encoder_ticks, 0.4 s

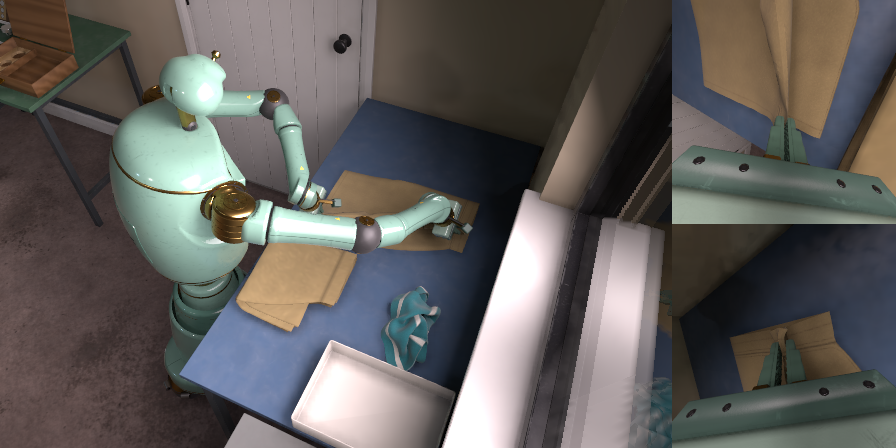R joints 86 37 -99 51 -114 43 -106, 725 -370 46, 58 -2 -82, -72 -49 -50, 8. L joints 97 -19 -113 88 107 -109 91, 385 -95 61, 38 25 -89, -73 -50 -46, 3. Torso joints 300. Base. Camera -141 -1058 1338, 33 54 -77, 85 -52 0
3022,2464,919,2624,747,2537,844,8,3148,1829,760,3053,3265,808,3082,3,300,0,0,2048

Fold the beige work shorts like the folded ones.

3016,2463,920,2620,747,2530,846,4,3074,1828,777,3032,3230,745,3105,5,299,0,0,2048
